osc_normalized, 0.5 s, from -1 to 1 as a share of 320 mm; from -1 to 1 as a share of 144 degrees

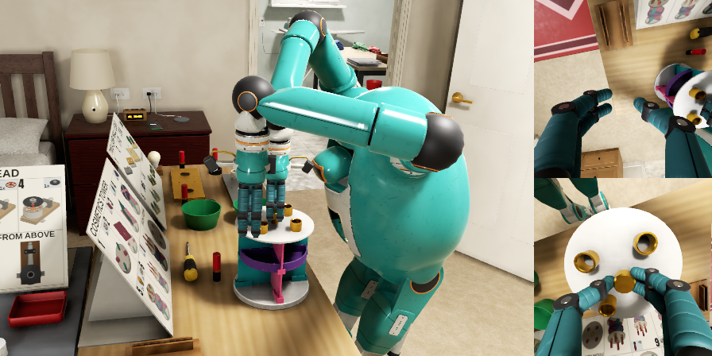R 345 162 1009, -1 1 -100, 26 97 1, 20, tips 0 -19 144, 12 18 146, -12 18 146. L 452 387 1100, 0 -1 -100, -23 -97 1, 29, tips 0 24 146, 12 -23 147, -12 -23 147. Base. Camera 627 1212 1524, -22 -90 -37, -97 23 3

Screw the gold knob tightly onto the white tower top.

[0.001, -0.002, 0.001, 0.000, -0.001, 0.000, 0.55, 0.000, -0.096, 0.041, 0.000, 0.081, 0.028, 0.000, 0.081, 0.028, 0.000, 0.000, 0.000, 0.000, 0.000, 0.000, 0.53, 0.000, 0.000, 0.000, 0.000, 0.000, 0.000, 0.000, 0.000, 0.000, 0.000, 0.000, 0.000]
